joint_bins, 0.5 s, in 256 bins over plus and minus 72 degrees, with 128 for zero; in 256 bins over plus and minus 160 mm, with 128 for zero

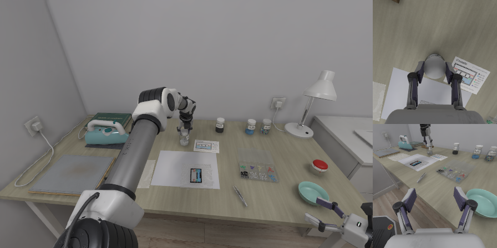R joints 104 -10 69 93 -74 37, 651 55 117, 3 97 -24, 100 -4 -1, 84. L joints 114 41 51 -35 -43 -134, 620 706 91, 15 30 -94, 90 -44 0, 47. Torso joints 589. Camera 113 71 672, 53 65 -55, 77 -64 0

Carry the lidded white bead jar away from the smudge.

128 128 128 128 128 128 223 128 128 128 128 128 128 229 128
